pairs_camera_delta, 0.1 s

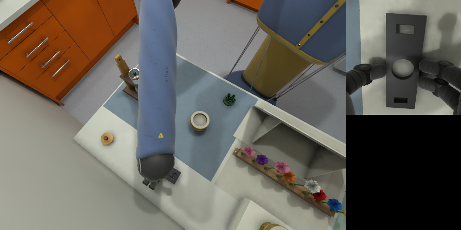R -53 236 736, 5 33 94, -52 81 -26, 49, tips 0 -38 164, 15 34 160, -15 34 160. Base. Camera 782, -4 -33 -94

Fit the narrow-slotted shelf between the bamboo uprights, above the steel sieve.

position x=+0 y=+0 z=-2 grip=-17 thumb thumb_x=+0 thumb_y=+5 thumb_z=-3 index index_x=+0 index_y=-5 index_z=-2 middle middle_x=+0 middle_y=-4 middle_z=-1 | base forward=+0 left=+0 turn_left=+0.0
